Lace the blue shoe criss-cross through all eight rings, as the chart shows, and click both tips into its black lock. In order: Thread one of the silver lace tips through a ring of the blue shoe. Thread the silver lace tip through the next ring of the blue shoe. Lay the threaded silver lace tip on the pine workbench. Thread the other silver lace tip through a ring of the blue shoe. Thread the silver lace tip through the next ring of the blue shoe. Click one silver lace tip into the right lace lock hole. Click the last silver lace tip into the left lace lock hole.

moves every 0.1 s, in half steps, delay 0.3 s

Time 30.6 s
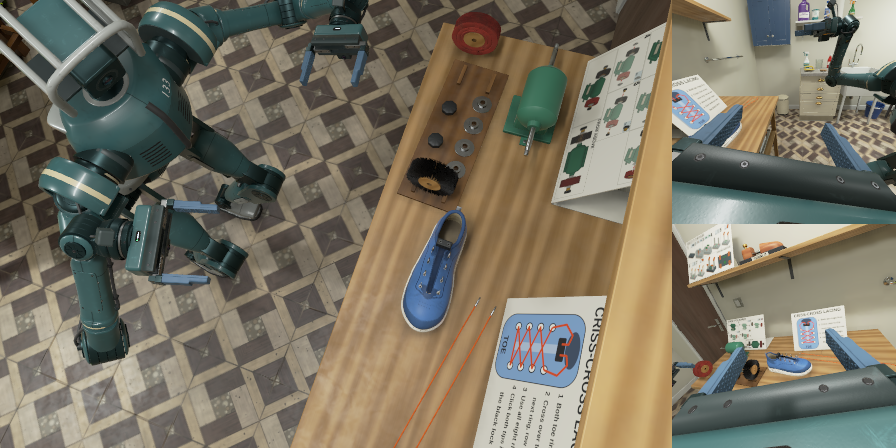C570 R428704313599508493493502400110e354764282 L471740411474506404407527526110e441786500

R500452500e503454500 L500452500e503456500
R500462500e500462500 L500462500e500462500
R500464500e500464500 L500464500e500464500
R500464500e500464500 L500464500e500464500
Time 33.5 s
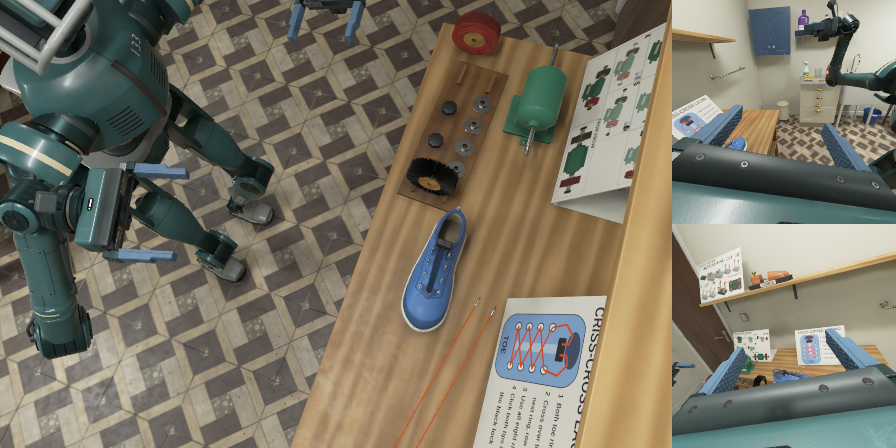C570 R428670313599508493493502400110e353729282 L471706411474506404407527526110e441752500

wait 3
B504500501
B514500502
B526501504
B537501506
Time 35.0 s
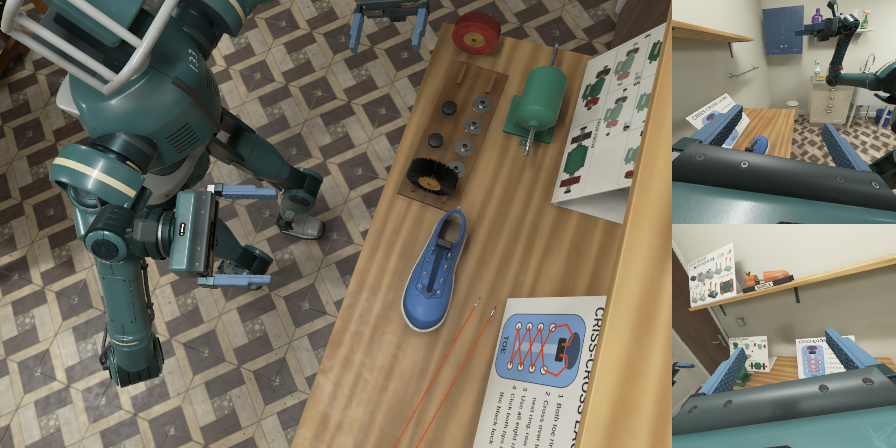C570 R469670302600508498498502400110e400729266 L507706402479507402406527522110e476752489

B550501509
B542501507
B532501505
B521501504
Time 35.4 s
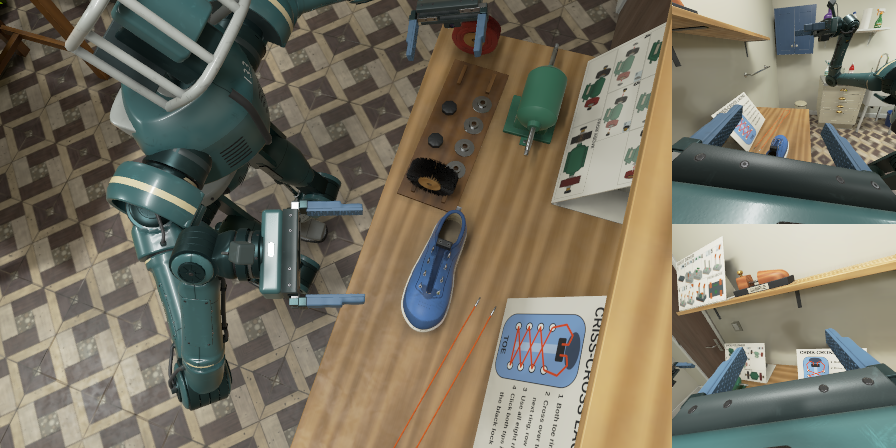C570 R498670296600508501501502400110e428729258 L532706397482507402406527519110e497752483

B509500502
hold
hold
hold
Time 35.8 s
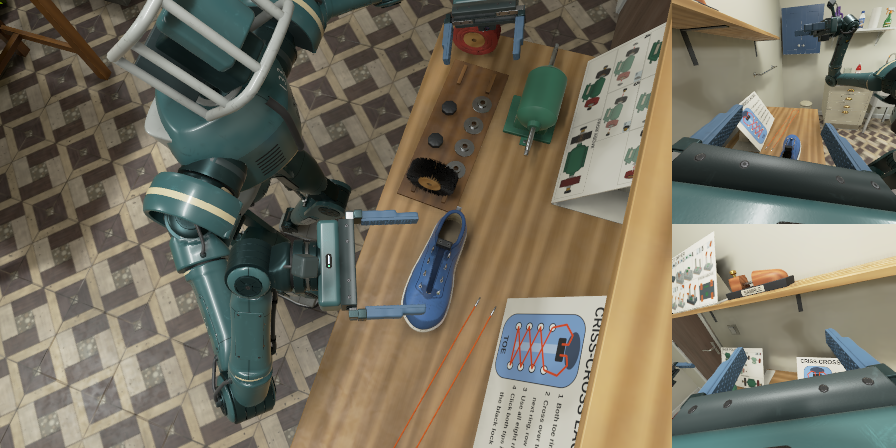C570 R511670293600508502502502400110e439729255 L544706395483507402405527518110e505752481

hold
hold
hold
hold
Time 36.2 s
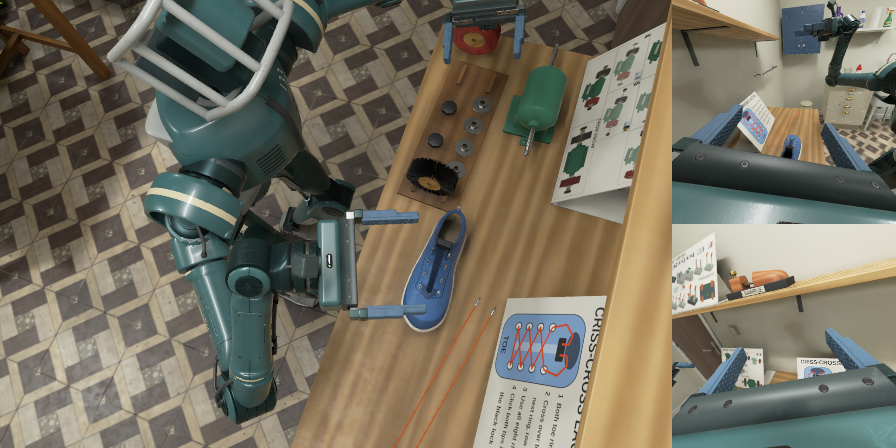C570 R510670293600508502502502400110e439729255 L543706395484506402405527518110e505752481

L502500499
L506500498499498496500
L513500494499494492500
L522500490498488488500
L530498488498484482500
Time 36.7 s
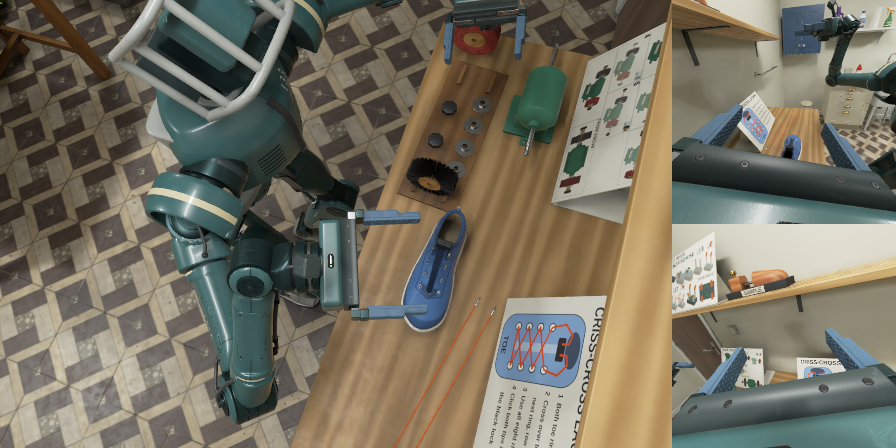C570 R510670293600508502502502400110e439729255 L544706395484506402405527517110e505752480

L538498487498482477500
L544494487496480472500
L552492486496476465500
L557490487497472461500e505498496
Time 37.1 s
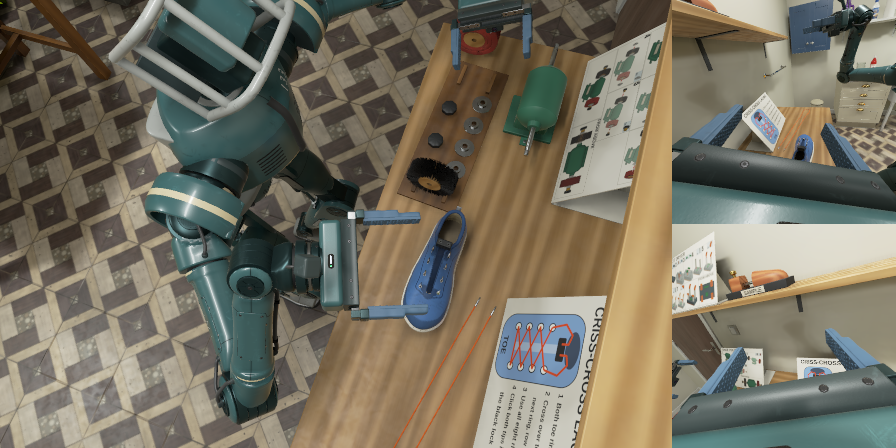C570 R510670293600508502502502400110e439729255 L549705393494506400408538508110e506752479

L562484489499468456500
L563478493499466449500
L564470495499464443500
L563464497502460438500
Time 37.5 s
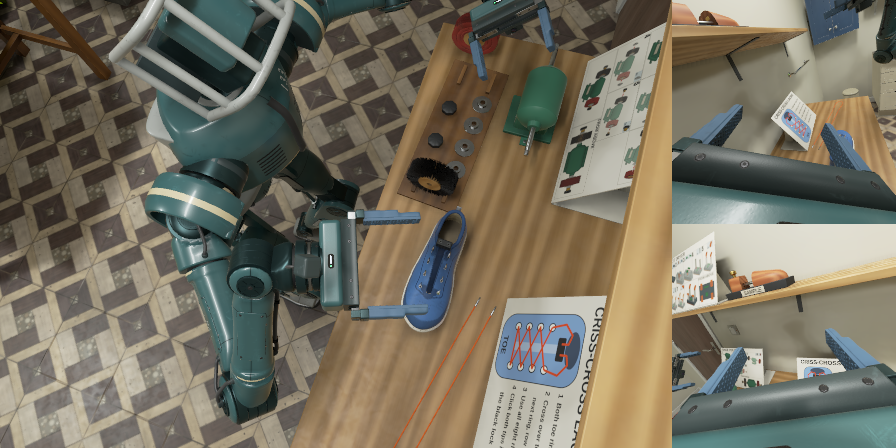C570 R510670293600508502502502400110e439729255 L561704390514503401422561491110e508752477

L560454502505458430500
L551446506508458425500e509496488
L541440507509456423500e509494490
L529432509512454418500e510496486
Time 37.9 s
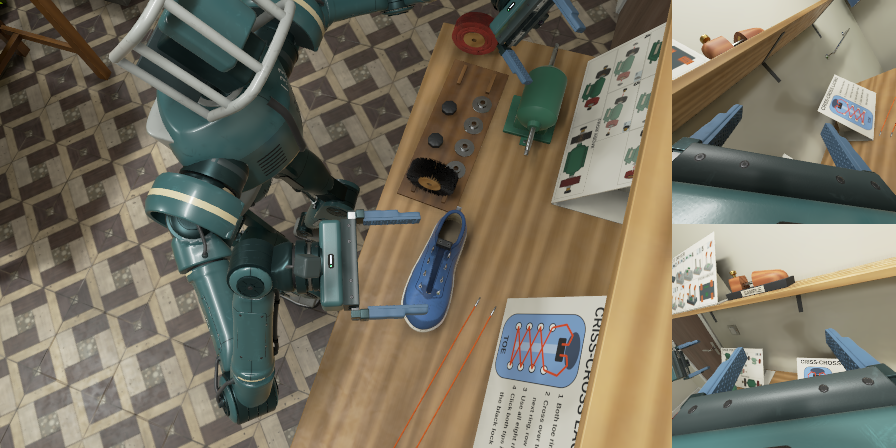C570 R510670293600508502502502400110e439729255 L575697389541491409461589474110e510752473

L513428506514454413500e509498484
L495426504517454409500e509498484
L477428500519452409500e510498486
L461434492521452408500e510498486
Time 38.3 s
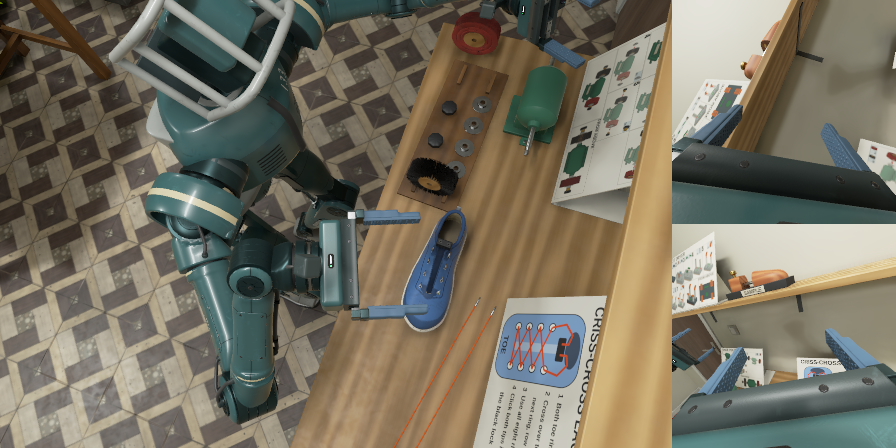C570 R510670293600508502502502400110e439729255 L583683390557467424528594480110e512751471

L443440484522454405500
L427450473523456403500
L413466463525458400500
L401482454524460398500
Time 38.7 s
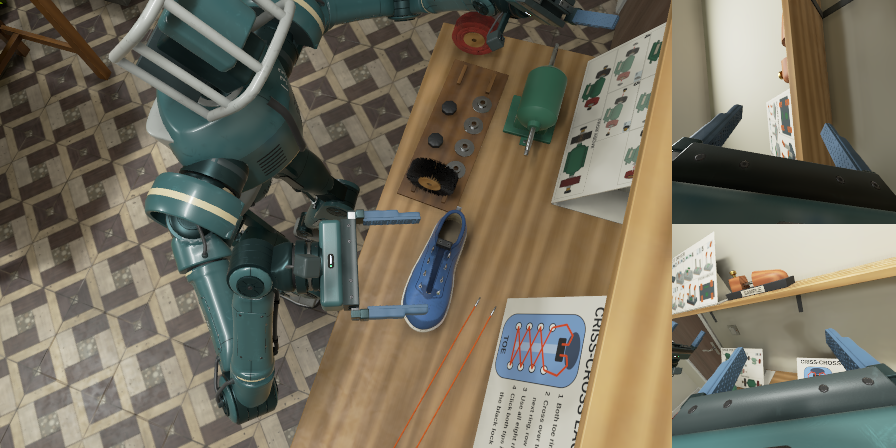C570 R510670293600508502502502400110e439729255 L577668389548439437584553513110e514751467

L394502446523462397500
L390522439523466397500e507494489
L389540437521472397500e507494489
L393560436521478397500e507492491
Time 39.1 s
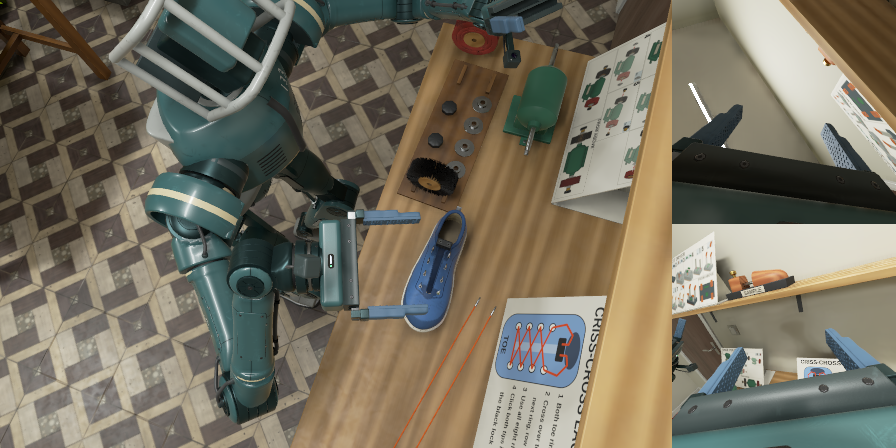C570 R510670293600508502502502400110e439729255 L557661381516426435586478546110e516749465

L400580437521482397500e507492491
L410596442520486400500e507492491
L423610449521492402500e506492494
L436620457521496404500e506490494
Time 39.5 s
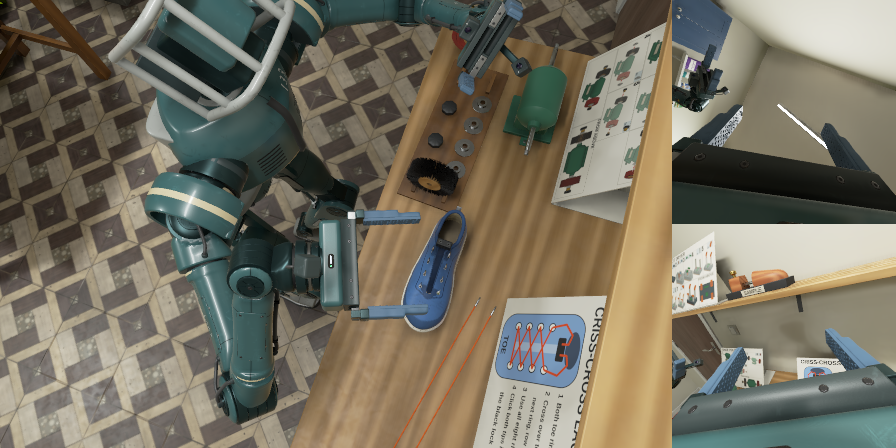C570 R510670293600508502502502400110e439729255 L533672367476441423533420551110e518748463

L452626466521500408500e506490494
L466628476523504414500e506492494
L480624486522508418500e506492494
L494620496524512424500e506492494
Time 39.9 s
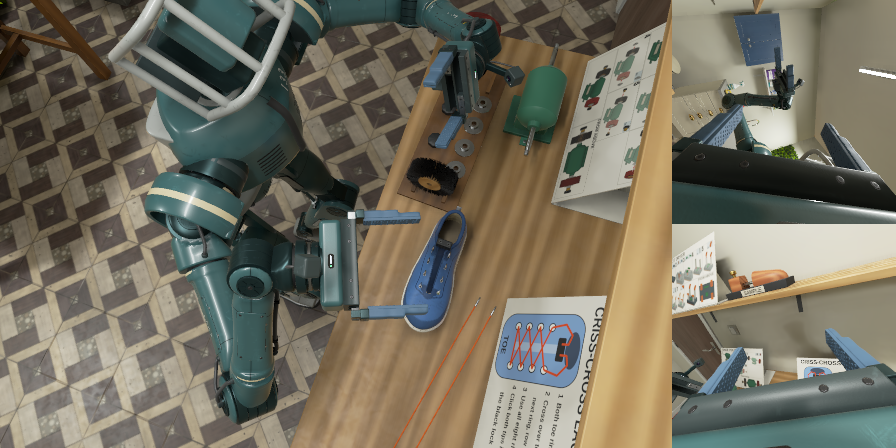C570 R510670293600508502502502400110e439729255 L517696356451482415465414538110e519746461

L505612502524512430500e506492492
L514604510524512435500e504492494
L518592515524514441500e506492492
L524582519525514449500e504494494
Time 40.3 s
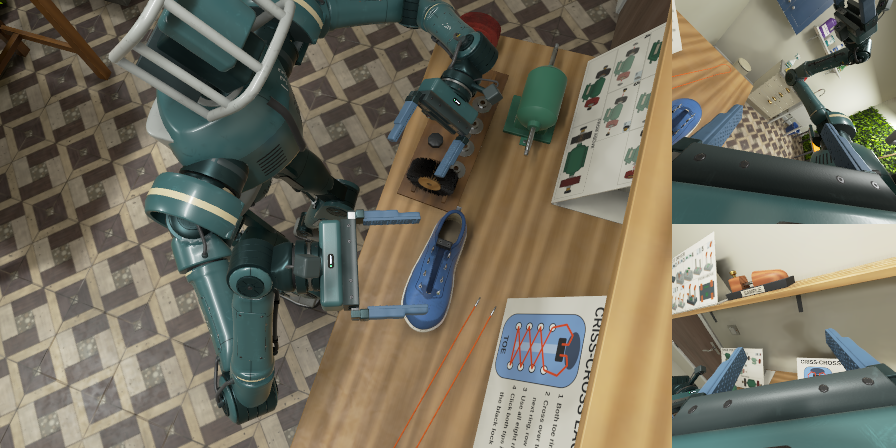C570 R510670293600508502502502400110e439729255 L513723353449527419423444530110e520745459

L526570521522514454500e504494494
L527560522520512459500e503494497
L527550522520510466500e503496497
L524540521517510471500e502496495
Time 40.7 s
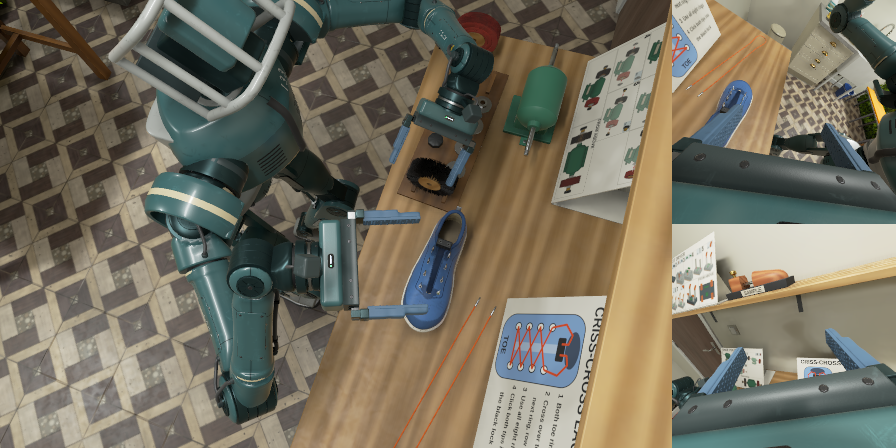C570 R510670293600508502502502400110e439729255 L518743357460561431408475531110e521744458

L520530516515508476500e502496495
L517524513513506483500e502498499
L512516511509504488500e502498499
L509510507506502492500
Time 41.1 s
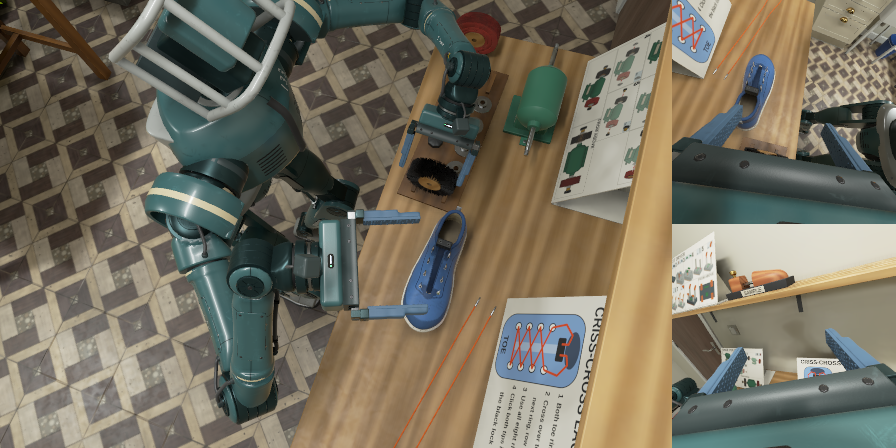C570 R510670293600508502502502400110e439729255 L523753361472578443407494537110e521743457

hold
hold
R502504499503500501495 L499500498500500500492
R506520498508504506500 L504502492
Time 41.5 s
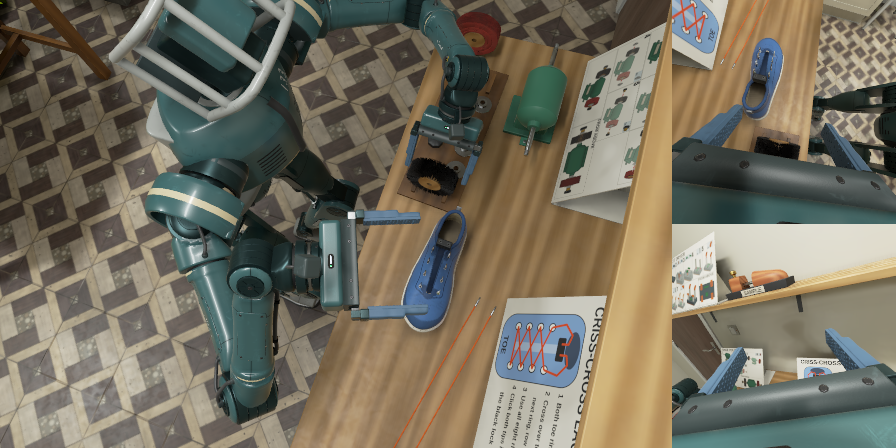C570 R510670293600508502502502400110e439729255 L526756363478583449408500539110e522743457

R511542496517510513488 L509502484500500500476
R520570495529516522500 L515502471
R526590495538522529489 L519504464500500500476
R528598495540524530500 L520506461
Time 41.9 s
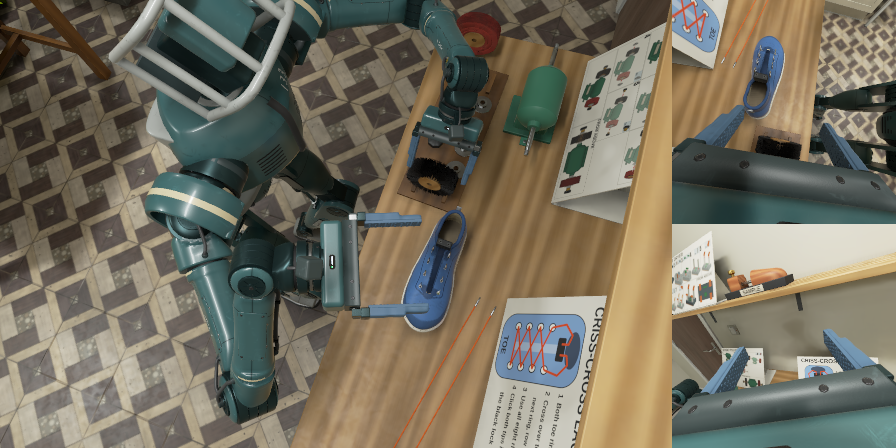C570 R511673293599511500500507400101e439730255 L526757362478583449408500539098e522743456

R528596495540522530489 L521508463500500500476
R526598495541522532500 L517510464
R524598496543522532488 L514512468500500500487
R524596496542524530500 L512516473
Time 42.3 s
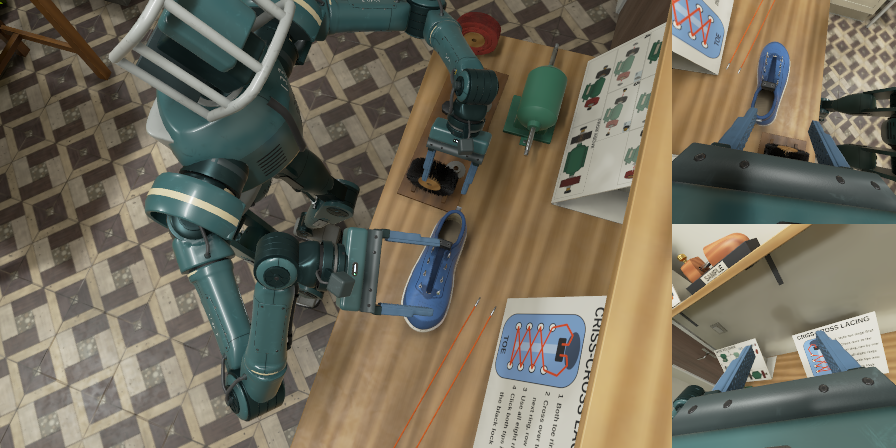C570 R516692292594532491480532407081e442735257 L530758354478583449408500539065e524742447

R525596498540524530488e505518507 L507518477
R523596500540522530500e503516508 L504520482
R521594499540522530489e506528513 L501522485
R523594500541522532500 L497524486
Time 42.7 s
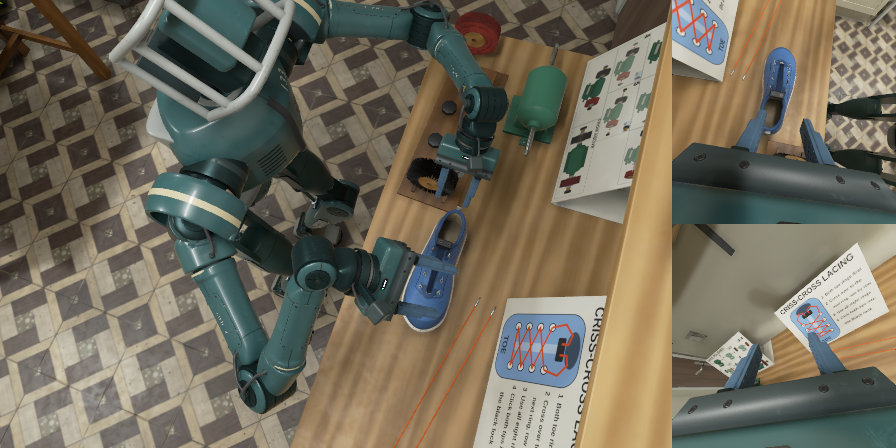C570 R522714291582556490456551427061e445740260 L533761347477583449408499540048e525743442

R523594500541522532489e509526514 L498526488
R522594503542522530500e505526513 L498528488
R522592503542524530488 L494528489
R522592503540522530500 L494528489
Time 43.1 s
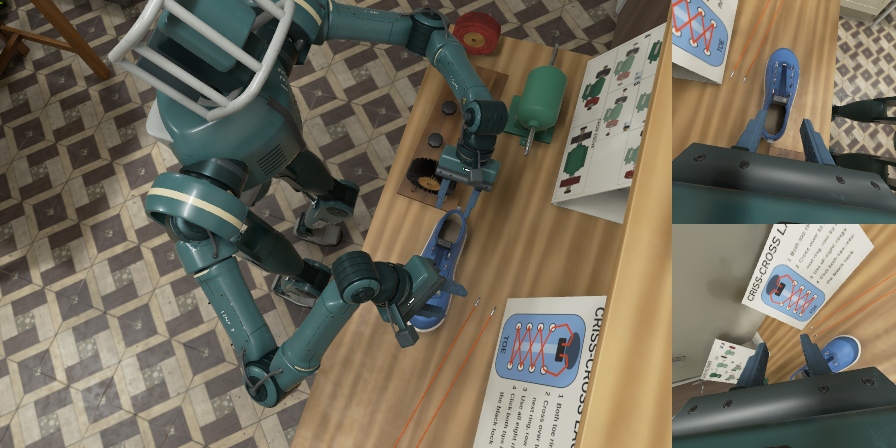C570 R527735291565576498432556453041e447746263 L533766344478583449408500540048e524745440

R522588503540522529493 L495528491
R518570502531518523500 L497524492
R511548502522512516500 L498516494
R507524502512508509500 L499508496
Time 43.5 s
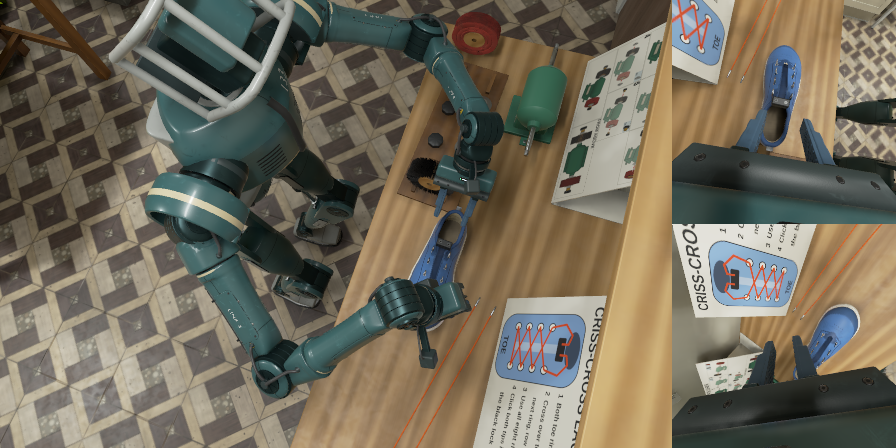C570 R532755291546588514414548484021e449753268 L533772342478583449408500539048e523748438

R503508501
R500500500500500500500
hold
hold
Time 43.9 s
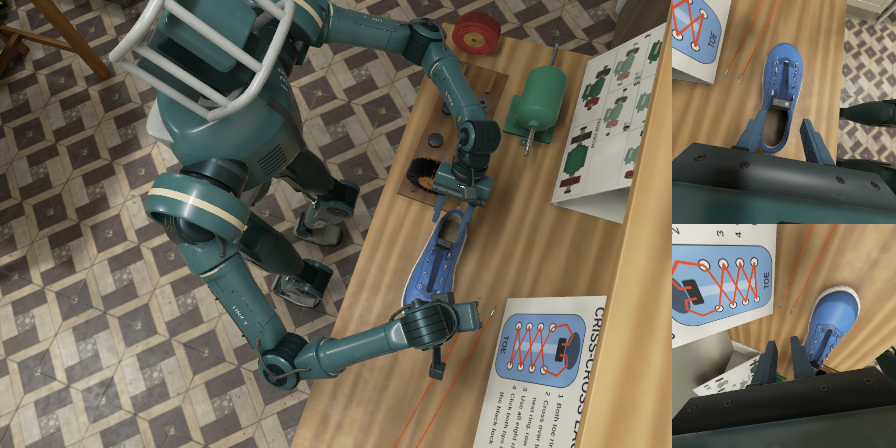C570 R534764292539589523408540498020e450755270 L532775340478583449408500539048e523749438

L499506496
L499512490
L498522482497502499500
L498526477
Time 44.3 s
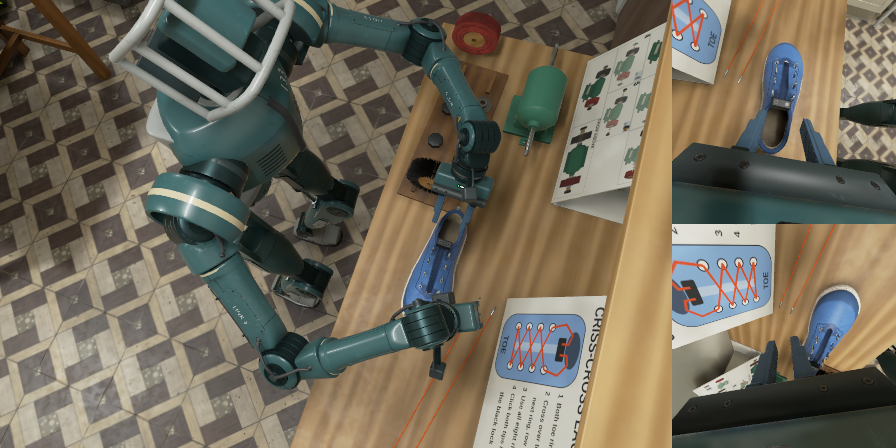C570 R534764292539589523408540498020e450755270 L532775340478583449408500539048e523749438

L498526482
L497522486
L495520487
L494518489
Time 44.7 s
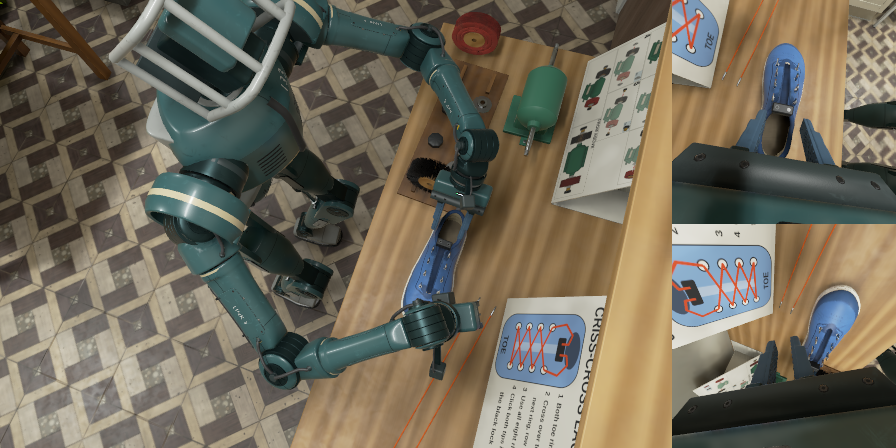C570 R534764292539589523408540498020e450755270 L532780337478583448408500540048e522751435

L495514493
L498510494
L499506496
L499502498500500500460
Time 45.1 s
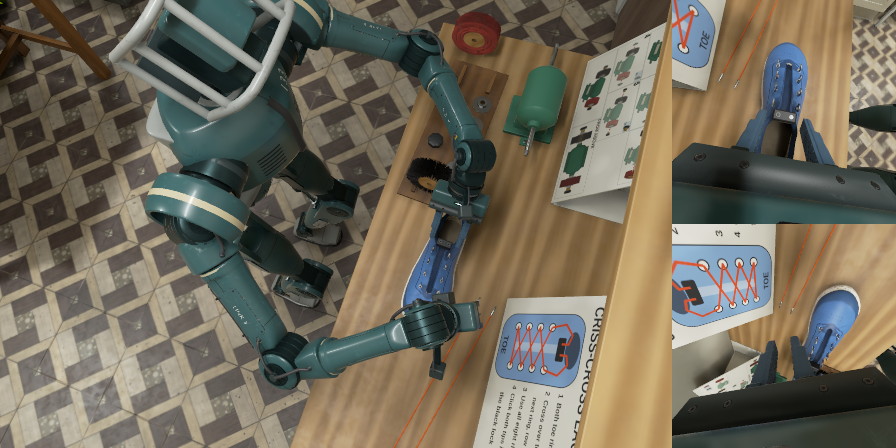C570 R534764292539589523408540498020e450755270 L531784334478583448408500540048e521753433

L500500500500500500460
L500500500500500500460
L500500500500500500466
R501502502500502500500
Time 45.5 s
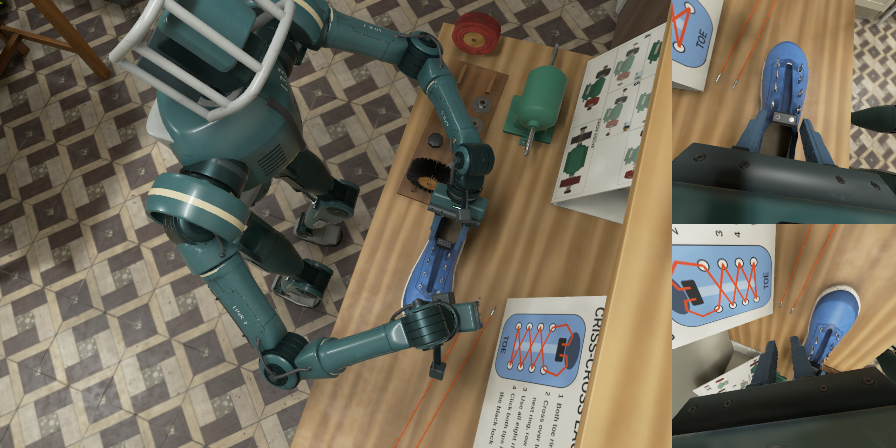C570 R534764292539589523408540498020e450755270 L531785333478583448408500540038e521753432

R512512511500512506500
R524524521503524514500 L498498501
R540536535503536522500 L498496501
R549548544504548528497 L494494500
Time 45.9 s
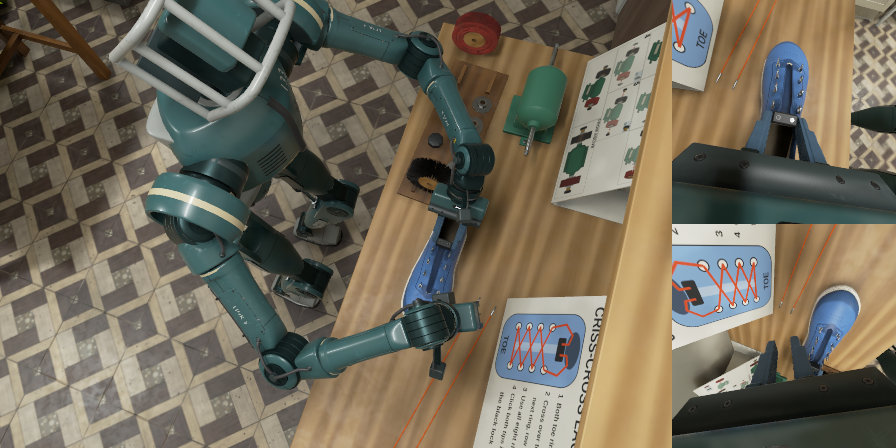C570 R534765292539589523408540500020e451755271 L531785333478583448408500540034e521753432

R551554548504554530500 L480494503500498500500
R546558546502552529500 L466494506498496501500
R536560536500542525500 L458496508498494501500
R526562527496528520500 L456496509498494501500
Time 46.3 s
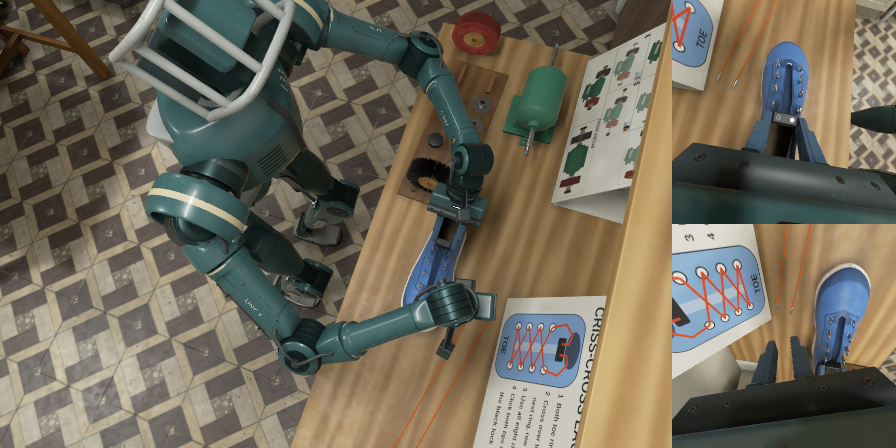C570 R543774300527595515407522529017e464755281 L530785334478583449408500539034e521753433

R516566516493514515500 L456498509498494501500
R507568508492506513500 L461496509499494503500
R503570503492502513500 L477496506
R503570501491500512500 L490500501
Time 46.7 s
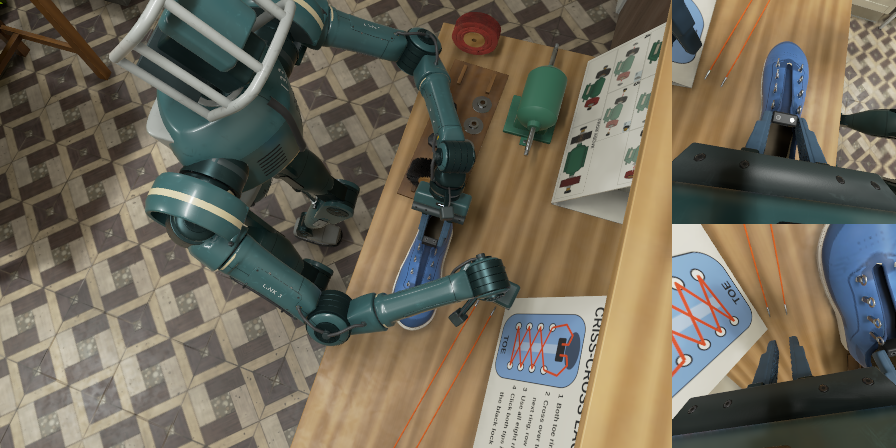C570 R551787308512599508415506553017e473754292 L520785335481583448406501535034e520755437

R500558500493498509500
R497542499496498506500 L497502499497500499514
R500520500497500503500
L500500500
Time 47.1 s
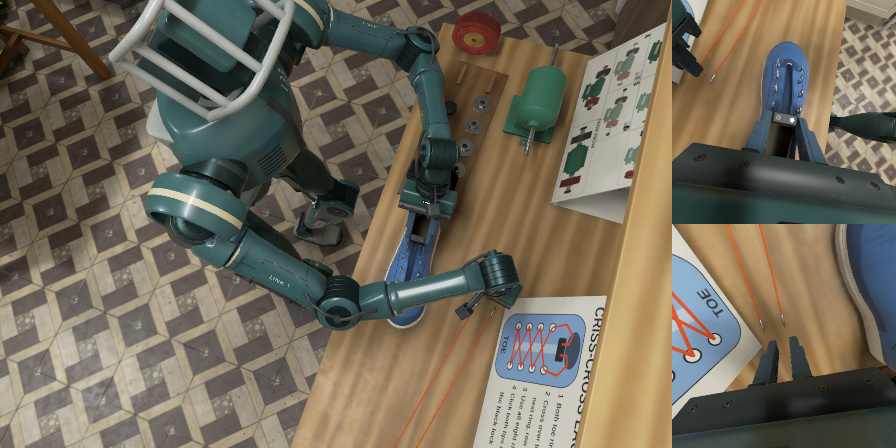C570 R551803308502600502416501554017e476754298 L516785336481583448406500533034e519756438

R500500500
L501498502
L502482506
L503466509
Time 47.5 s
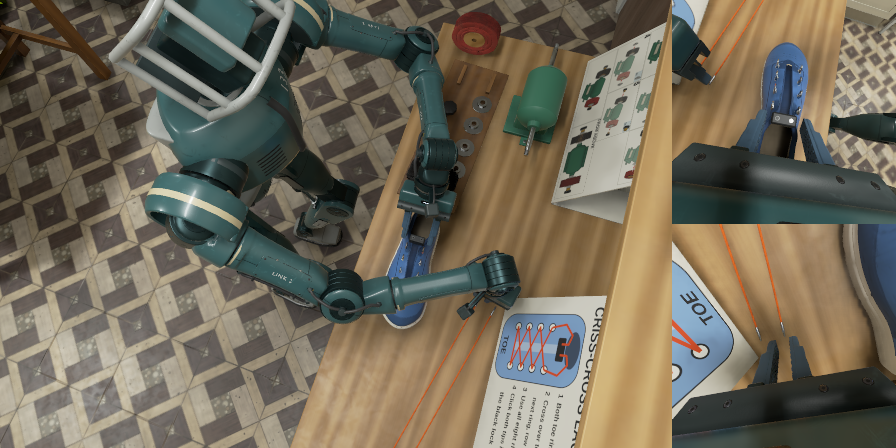C570 R551807308500600500416500554017e476754299 L516785336482583447406501533048e519756438

L505458513
L506458513
L503474508
hold
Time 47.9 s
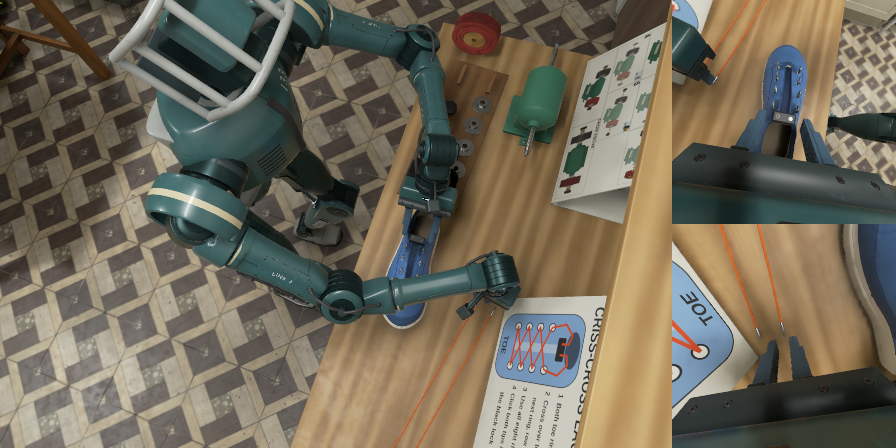C570 R551807308500600500416500554017e476754299 L516780338482583446406501533048e520754439

hold
hold
R503516501502502499500
R503532503
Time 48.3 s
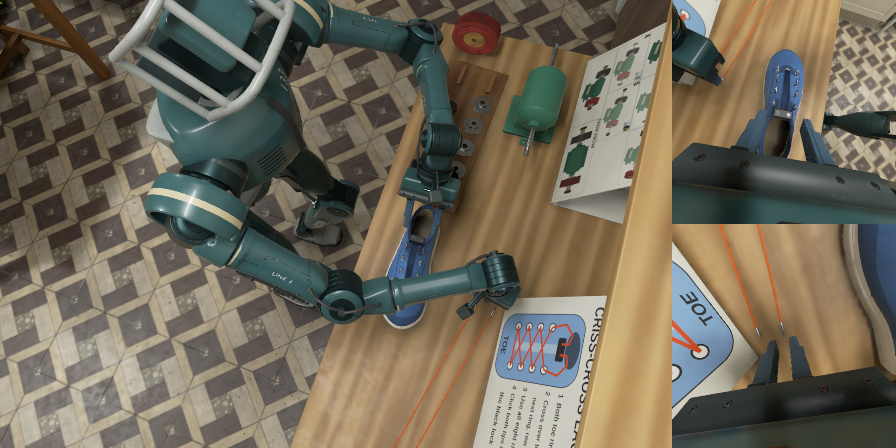C570 R551807308500600500416500554017e476754299 L517776339482583447406501533048e521752440

R501532504
R501524502
R500514500
hold
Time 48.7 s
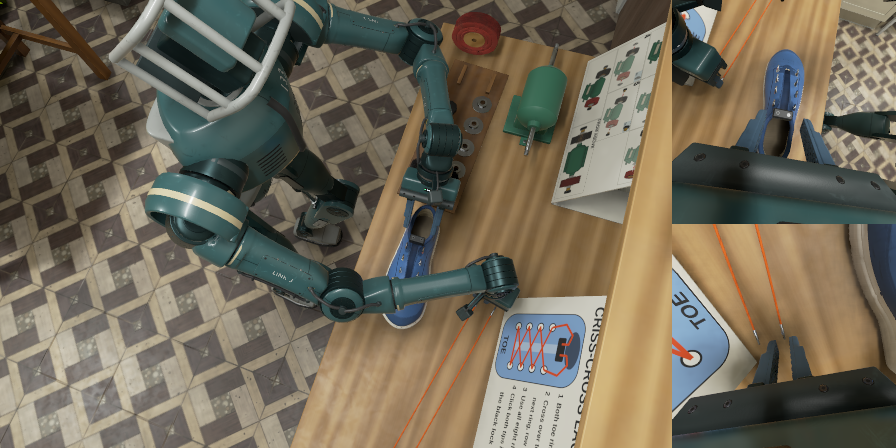C570 R551812309500600501416500554017e476755301 L517776339482583447406501533048e521752440

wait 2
R500502500
R498506501498502501500
R498510501
R500508500
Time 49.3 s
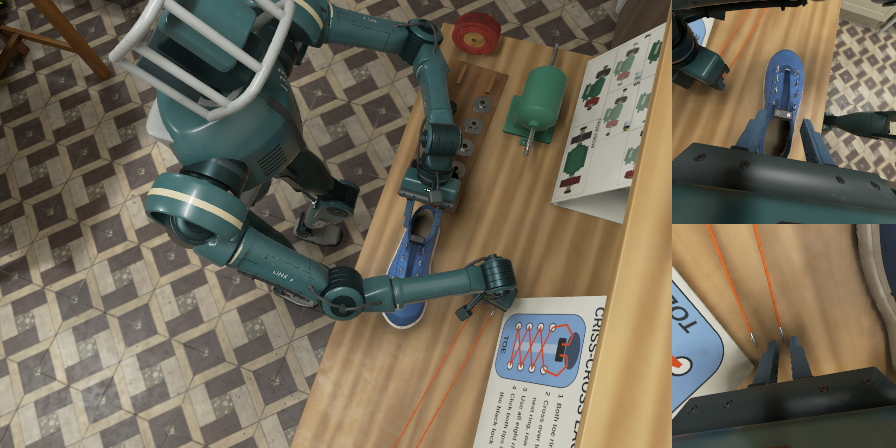C570 R551813309501600501416500554017e476756301 L517776339482583447406501533048e521752440

R499506498
R500506500
R499508498
hold
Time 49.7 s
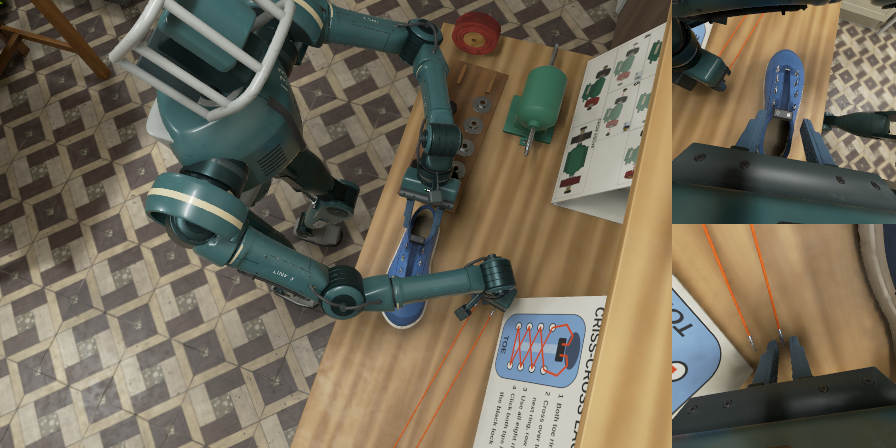C570 R551815309500600500417500555017e476756302 L517776339482583447406501533048e521752440

R499508498501500502483
hold
hold
hold
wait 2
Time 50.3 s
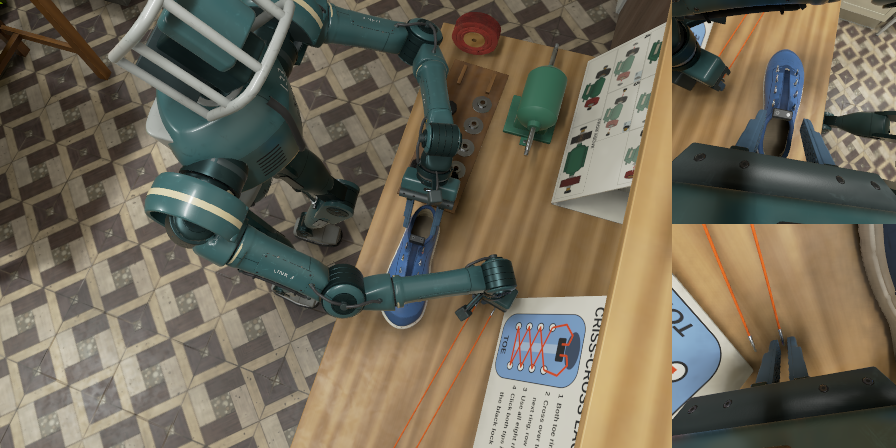C570 R551815309500600500416500555004e477755302 L517776339482583447406501533048e521752440

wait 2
R500488500 L503490501499506496500
R500466500 L505480507497514491500
R500438500 L506468513495524485500
R498420501 L508462516492532482500
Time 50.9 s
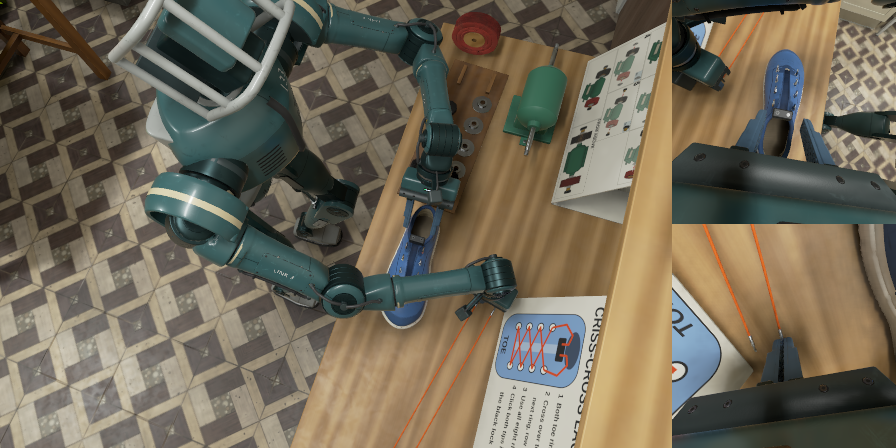C570 R551814309499600500416499555003e477755302 L517775339482583447406502535048e521752440

R500414500500500500500 L509458514491534480500
R498414501500498500500 L510460509492534477496
R490420497501494497500 L512462498491536475500
R482430496504484494500e486482460 L516464484491538474491
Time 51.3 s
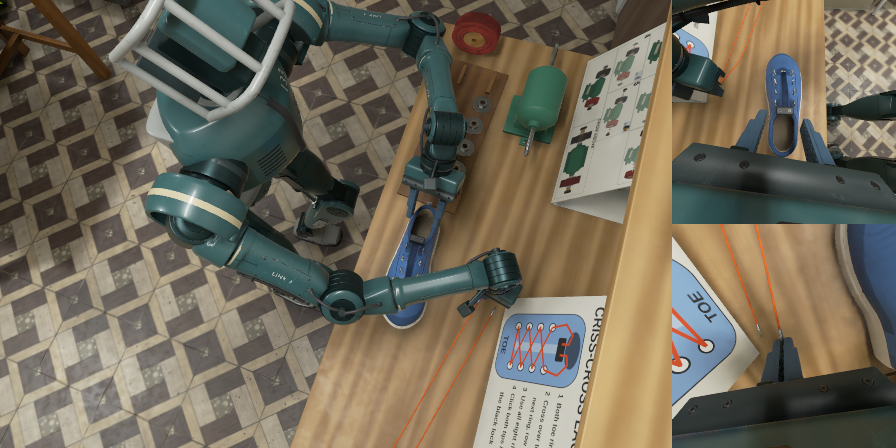C570 R551798309500600500416500555003e477751298 L519767342481582446417516553048e523748442

R477444495512458485500e468496444 L520468466490538472500
R471454495517432477500 L522470454489540470493
R465462495520422472500 L522472448489542470500
R460462495521420469500 L522472448488542470493
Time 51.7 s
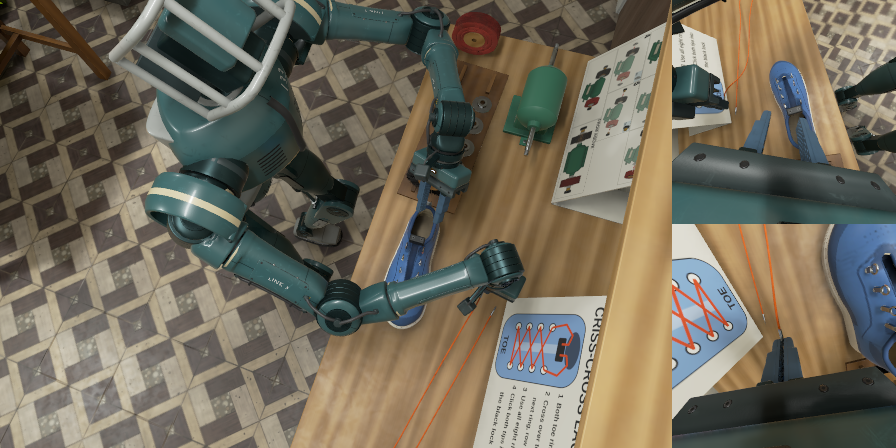C570 R548783308506600504409504541003e474748289 L522759339483582445440536572037e525742438

R456464494521420469500 L522474448487542469500
R456464494519422468500 L522474448489540468493
R456464494515422465500 L520474448489540468500
R454462495514424461500 L520476448488540470496
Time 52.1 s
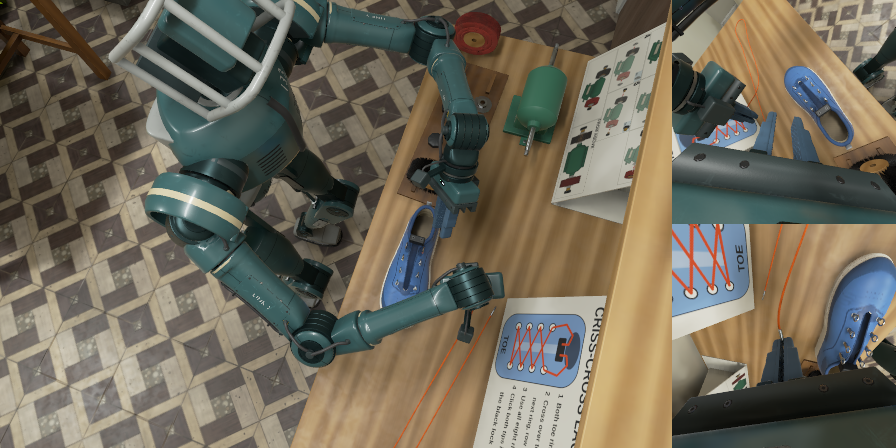C570 R539774307519594527404523485003e461752276 L527753328484580443475553581023e526737428

R454462495515424459500 L516486454489534474500
R453462493513426457500e462512483 L509498459493524479500
R456468494511430460500 L503514467496514489500
R461478497511438464500 L499522473
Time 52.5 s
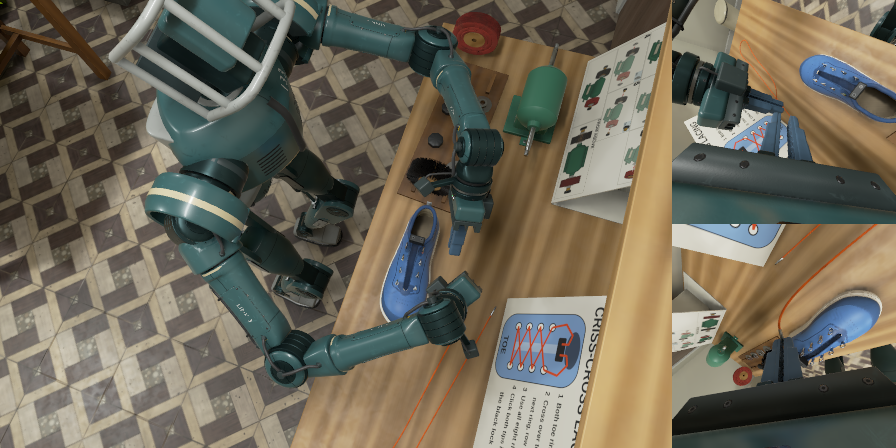C570 R529766306522584550438552441003e450753269 L531748317484579441511561578011e525732417

R477496500508462480500 L496528476
R491512505 L494530477
R500516506500498500500 L495526480
R501514504 L495518487
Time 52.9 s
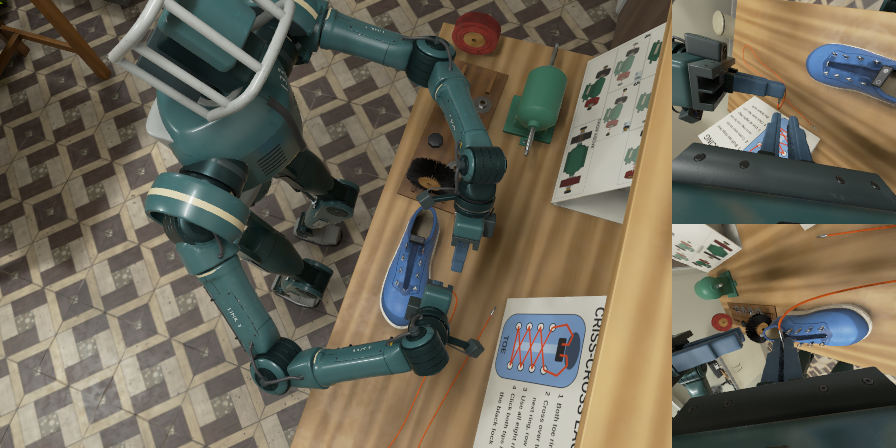C570 R521761305517574565481567428003e445755267 L531752310485579440519562576011e524733412

L498508494
hold
L500500500
hold
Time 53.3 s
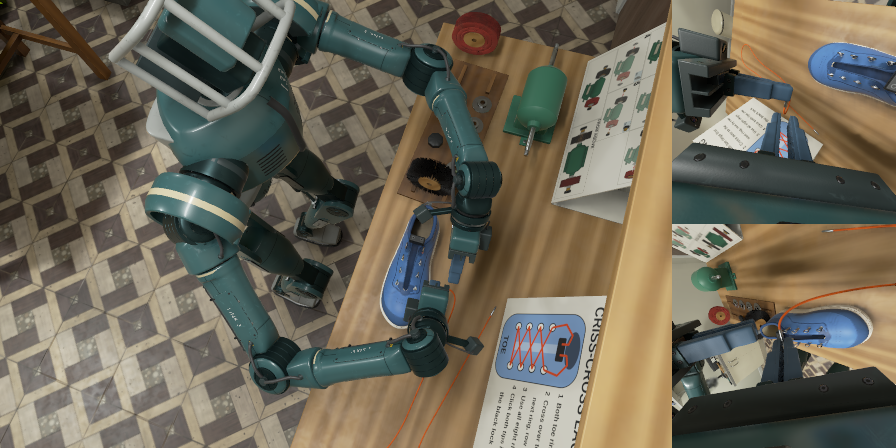C570 R521764306516574565482567428003e445757268 L530756307485579440519562576011e522735410

hold
L499506496
L495512491
L491518486
L488522485
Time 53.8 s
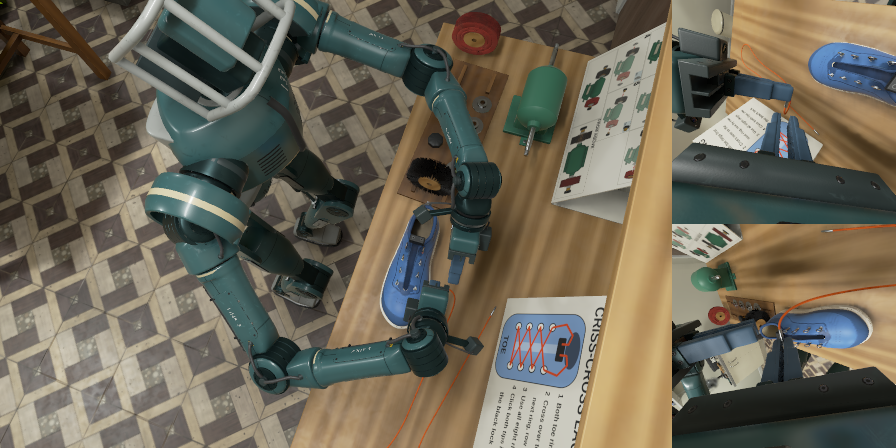C570 R521764306516574565482567428003e445756268 L530756307485579440519562576011e522735410

L492520488
L497514491
L498508494
L499506496
